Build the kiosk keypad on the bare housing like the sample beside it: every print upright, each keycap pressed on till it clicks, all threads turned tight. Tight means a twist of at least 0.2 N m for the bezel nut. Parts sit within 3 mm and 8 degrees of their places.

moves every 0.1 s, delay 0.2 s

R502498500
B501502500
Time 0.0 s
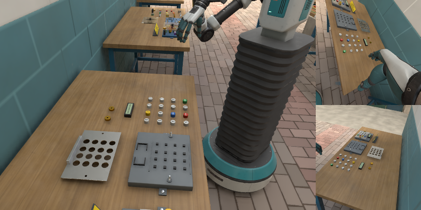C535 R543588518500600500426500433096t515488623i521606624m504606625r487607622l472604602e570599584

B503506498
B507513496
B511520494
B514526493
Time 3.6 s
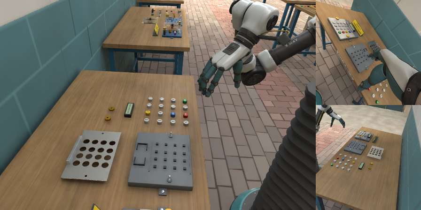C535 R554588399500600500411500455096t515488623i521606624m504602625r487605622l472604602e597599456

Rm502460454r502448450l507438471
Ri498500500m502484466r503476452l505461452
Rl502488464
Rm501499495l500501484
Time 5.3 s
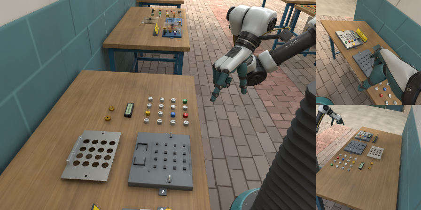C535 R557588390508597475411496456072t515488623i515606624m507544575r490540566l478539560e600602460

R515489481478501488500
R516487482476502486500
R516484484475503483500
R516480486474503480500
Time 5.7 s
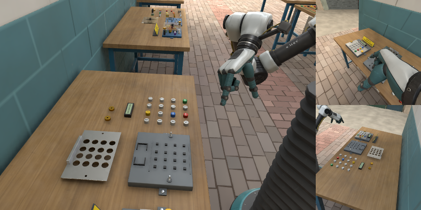C535 R563584381521583449409497458072t515488623i515606624m507544575r490540566l478539560e603603464

R514475488472503477500
R512471492471504474500
R509468497471504471500
R504465502470505468500
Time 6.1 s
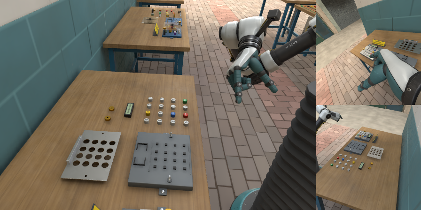C535 R570574375539548422409511461072t515488623i515606624m507544575r490540566l478539560e607605469

R498464508469505464500
R491464514468505461500
R483466520468506458500
R474469527467506455500
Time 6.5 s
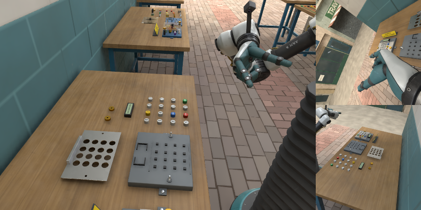C535 R570558377543490410418537457072t515488623i515606624m507544575r490540566l478539560e612606475

R465475534466506453500
R458484540466506452500
R452494545465507450500
R447506549464507449500
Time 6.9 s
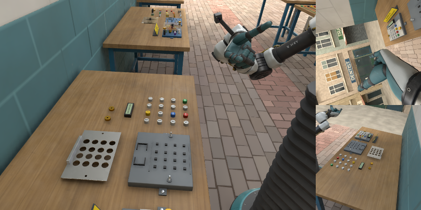C535 R556544390508433426447560440072t515488623i515606624m507544575r490540566l478539560e617606483

R446519552464508449500
R446533555464510449500
R450545556464511450500
R456556556463513450500
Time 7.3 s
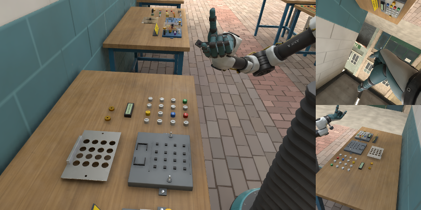C535 R531548413445424467483550415072t515488623i515606624m507544575r490540566l478539560e622604490

R464563555464515452500
R472568553465517455500
R481569549467518457500
R489567544469519460500
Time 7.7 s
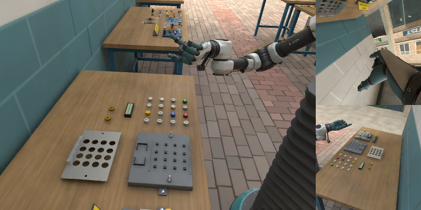C535 R511575438404475509488511401072t515488623i515606624m507544575r490540566l478539560e627602496

R496561539472519464500
R501554533476518467500
R505546527479517470500
R507537520481516473500
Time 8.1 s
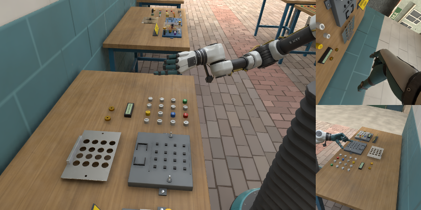C535 R507605457413538532460484410072t515488623i515606624m507544575r490540566l478539560e628599500

R507528514484513476500
R507520509486511478500
R507514505487509480500
R507508501488507482500
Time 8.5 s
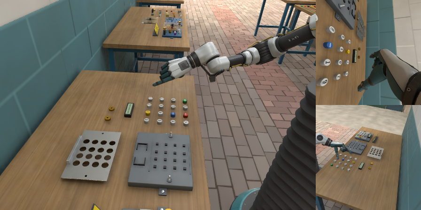C535 R510622466442575532436483425072t515488623i515606624m507544575r490540566l478539560e625596501

R506503498490504484500
R506499496490503486500
R506497494491502487500
R506494493492501488500
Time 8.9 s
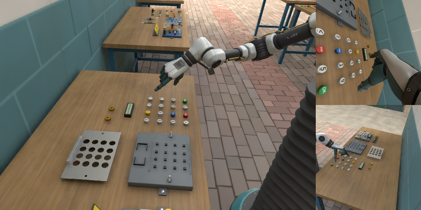C535 R514626466467592523426490433072t515488623i515606624m507544575r490540566l478539560e620592502

R506493492493500489500
R506492492493500490500
R506491492493499491500
R506491493494499493500
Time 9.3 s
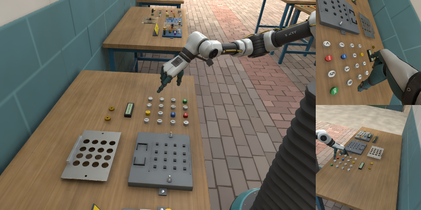C535 R517625463484598512424495435072t515488623i515606624m507544575r490540566l478539560e616589502

R506492493495499494500
R506493494496499494500
R505493495497498495500
R504493495497498496500
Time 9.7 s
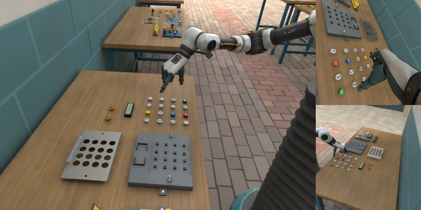C535 R520623460494600504424498435072t515488623i515606624m507544575r490540566l478539560e614586502

R504495496498499497500
R503496497498500498500
hold
R501497499
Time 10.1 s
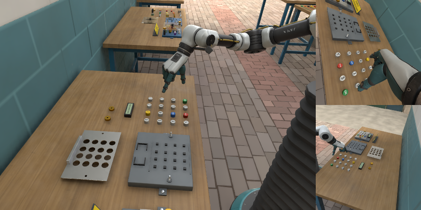C535 R521621458499600501426500433072t515488623i515606624m507544575r490540566l478539560e613585502

hold
hold
hold
hold
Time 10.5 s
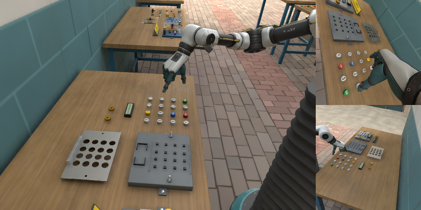C535 R521620458500600500426500433072t515488623i515606624m507544575r490540566l478539560e613585502

hold
R502498498
R502497498
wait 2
R501499499t500501500i500499500
R501503499t500512502i500489502
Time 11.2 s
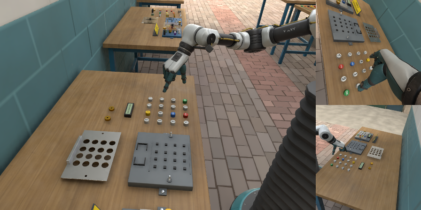C535 R522620458500600500426500433072t515488623i515605624m507544575r490540566l478539560e613585503

R501509500t500512501i500487501
R501513500t500514501i500485501
R501514500t500511500i500488500
R501514500t500512500i500488500
R501514500t500512500i500489500
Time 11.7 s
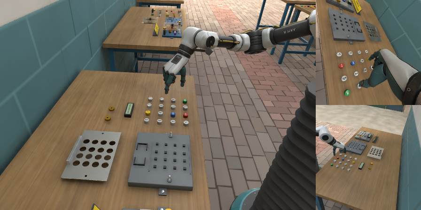C535 R522624458500600500426500433049t515503625i515589625m507544575r490540566l478539560e614587501

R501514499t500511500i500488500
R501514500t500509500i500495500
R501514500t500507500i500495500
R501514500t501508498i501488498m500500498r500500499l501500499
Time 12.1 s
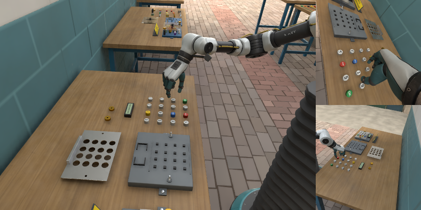C535 R522631458500600500426500433027t515517625i515574626m507544575r490540566l478539560e615591499

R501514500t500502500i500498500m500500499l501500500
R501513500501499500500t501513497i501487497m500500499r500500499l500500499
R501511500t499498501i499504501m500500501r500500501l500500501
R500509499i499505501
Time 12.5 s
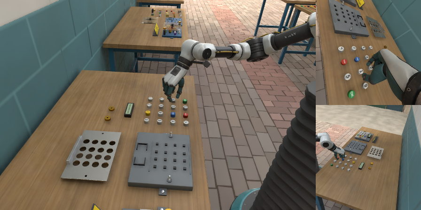C535 R522638459500600500426500433017t516524624i516567625m507544574r490540566l479539559e616594496

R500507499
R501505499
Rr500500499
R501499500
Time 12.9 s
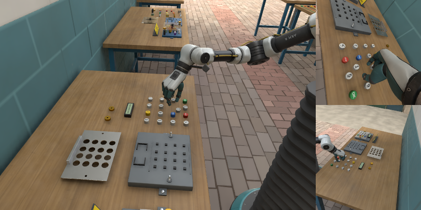C535 R521642459500600500426500433019t515523625i515570626m507544574r490540567l479539560e616596494

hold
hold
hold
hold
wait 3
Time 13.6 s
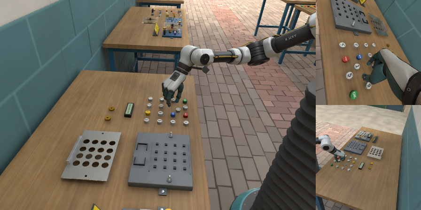C535 R522642459500600500426500433020t515522625i515570626m507544574r490540566l479539560e616596495

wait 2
Rt500501500i500499500
R502499498
R503499497
R504498497500501500500
R504498497500507500500
R504498496500513500500
R504499495500517500500
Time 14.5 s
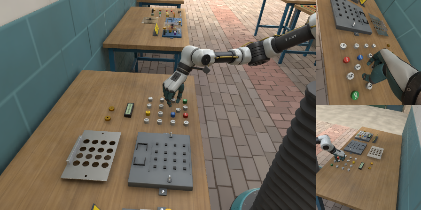C535 R522642458500600500424500436019t515523625i515570626m507544574r490540566l479539560e617597495

R504498496500519500500
R504499496500519500500
R504499496500519501500
R504499496500519500500
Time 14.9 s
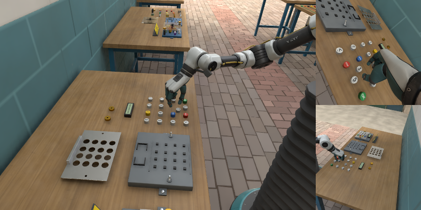C535 R524642457500600500410500457019t515523625i515570626m507544574r490540566l479539560e621601493

R504499496500520500500
R504498496500520500500
R504498496501519500500
R504498496501519500500
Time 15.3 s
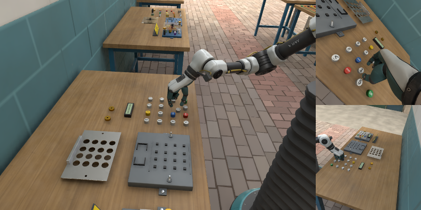C535 R525643456500600499401500485019t515523625i515570626m507544574r490540566l479539560e624607488

R504499496500518500500
R503499496500513500500
R503499497501506500500
R503499498501502500500
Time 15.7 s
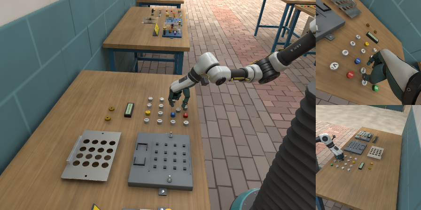C535 R527642454500600500400500509019t515523625i515570626m507544574r490540566l479539560e625612479

R502498498
hold
hold
hold
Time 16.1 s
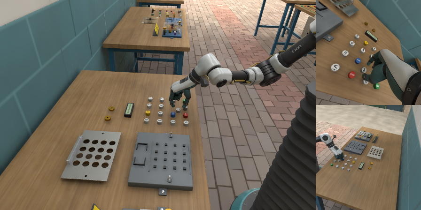C535 R527642454500600500401500511019t515523625i515570626m507544574r490540566l479539560e625613478

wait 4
R501507500500501500500t500506500i500494500
R501514500500502500500
R501512499500502500500t500506500i500494500
R501504499t500506500i500494500
Rt500505500i500494500
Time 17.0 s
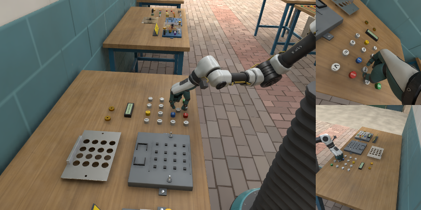C535 R527646454500600500401500513011t515528625i515565626m507544574r490540566l479539560e627614476

R501500500t500502499i500497499
Rt501506498i501493498m500500499r500500499l500500499
Rt501511496i502489496m500500497r500500497l500500497
Rt501513496i502488496l501500497
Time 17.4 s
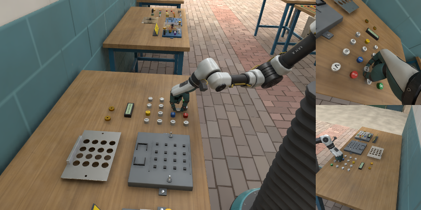C535 R527647454500600500401500513008t515530625i515562626m507544574r490540566l479539560e627614476

R501498499m500500497r500500497
R500491498m500500497r500500497l501501498
R500483496m500500497l500500498
R497474488m500500497r500500497l500500498
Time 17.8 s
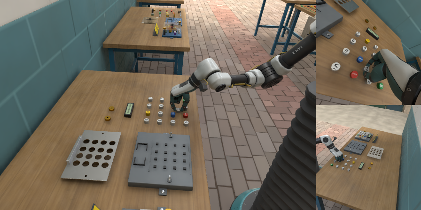C535 R527647454500600500401500513007t515531624i515561625m507544571r490540562l479540557e626614476

R494471477m500500497r500500497l500500498
R489474463
R486481452m500500497r500501498l500501498
R484488446
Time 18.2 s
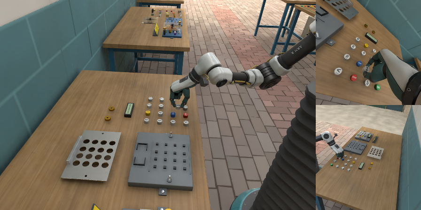C535 R525637448500600500401500513007t515531624i515561625m507544567r490540559l479540554e621615467

R484494445500499500500m500500497l500501498
R484498445m500501498r499501499
R485498446
R485498446
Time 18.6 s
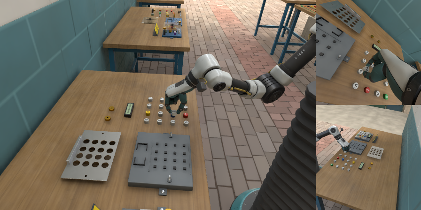C535 R519634425500600500401500513007t515531624i515561625m507544564r490541557l478541552e614614440

R485498445r500501499
R485498445500499500500
R485498446
R485498446
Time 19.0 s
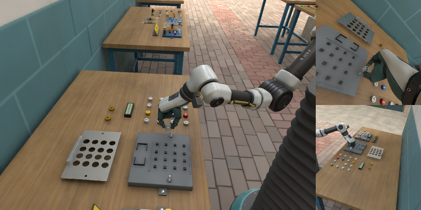C535 R513634402501600500401500512007t515531624i515561625m507545563r490542556l478541551e610606420

R485499447
R487500453
R490502461
R493504473
